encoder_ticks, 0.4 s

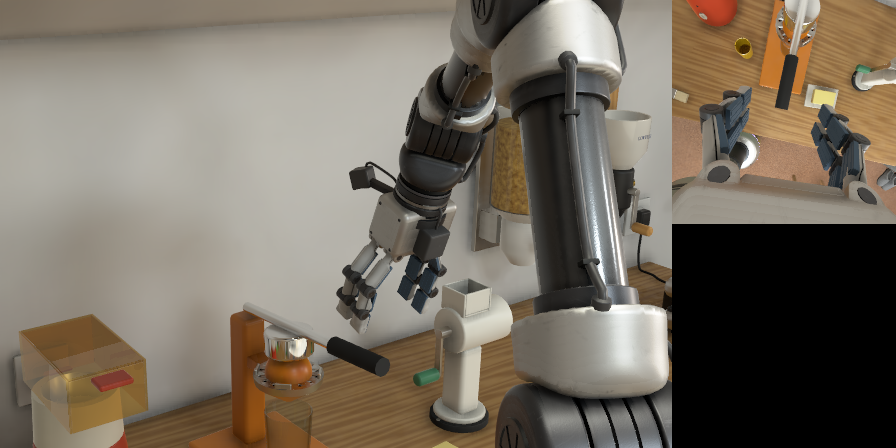R joints 74 25 103 17 36 -44, 226 -505 1261, 25 -24 -94, -68 -74 0, 88. Torso joints 285. Camera 123 588 1726, 14 -94 -31, -99 -15 2
2884,2332,3218,2244,2455,1553,88,285

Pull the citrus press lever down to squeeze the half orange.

2894,2291,3213,2233,2508,1563,119,285
